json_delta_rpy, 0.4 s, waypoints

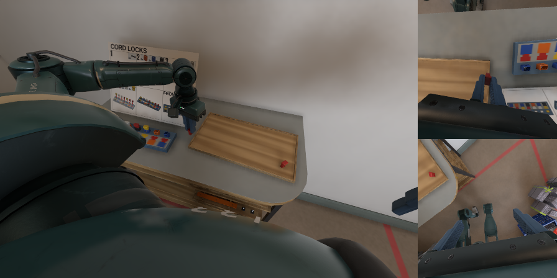R 343 -176 1032, 0 0 -100, 0 -100 0, 110. L 380 377 862, 0 -1 -100, -10 99 -1, 13. Base. Head 40 48. Camera 90 50 1281, 52 43 -74, 64 -77 0

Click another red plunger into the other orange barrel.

{"right": {"position": {"x": 0.3, "y": -0.1, "z": -0.1}}, "left": {"position": {"x": -22.8, "y": 59.0, "z": 10.0}, "rotation": {"roll": 0.1, "pitch": 0.0, "yaw": -29.3}, "grip": 0.00}, "base": {"forward": -0.2, "left": 0.0, "turn_left": 0.0}}
